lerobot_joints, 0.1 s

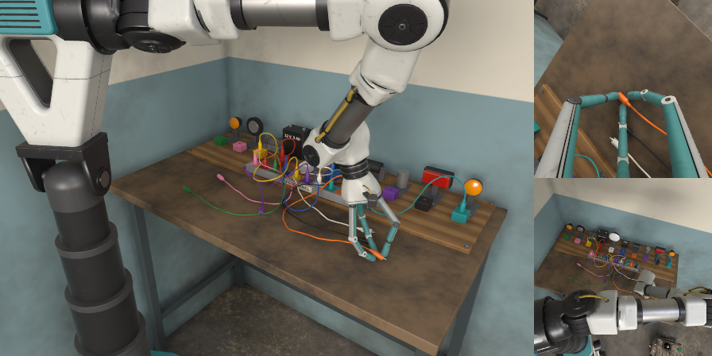R joints 64 108 -125 125 36 -54 -32, 144 -622 16, -8 -31 -95, 23 92 -32, 17, tips 0 -14 199, 13 8 199, -13 8 200. Torso joints 458. Base. Camera -655 -488 608, 88 13 -46, 14 -99 -1
{"j1.pos": 64.3, "j2.pos": 107.5, "j3.pos": -125.0, "j4.pos": 125.2, "j5.pos": 36.5, "j6.pos": -54.2, "j7.pos": -31.5, "grip.pos": 10, "thumb_x.pos": 0.0, "thumb_y.pos": -14.4, "thumb_z.pos": 199.1, "index_x.pos": 13.3, "index_y.pos": 7.7, "index_z.pos": 199.5, "middle_x.pos": -13.3, "middle_y.pos": 7.5, "middle_z.pos": 199.5, "t1.pos": 457.5, "forward.pos": 0.0, "left.pos": 0.0, "turn_left.pos": 0.0}

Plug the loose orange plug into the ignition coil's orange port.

{"j1.pos": 64.2, "j2.pos": 106.3, "j3.pos": -125.9, "j4.pos": 124.9, "j5.pos": 34.6, "j6.pos": -55.5, "j7.pos": -29.3, "grip.pos": 8, "thumb_x.pos": 0.0, "thumb_y.pos": -15.6, "thumb_z.pos": 200.1, "index_x.pos": 9.3, "index_y.pos": 5.7, "index_z.pos": 199.5, "middle_x.pos": -9.3, "middle_y.pos": 5.5, "middle_z.pos": 199.5, "t1.pos": 457.3, "forward.pos": -0.1, "left.pos": 0.0, "turn_left.pos": 0.0}
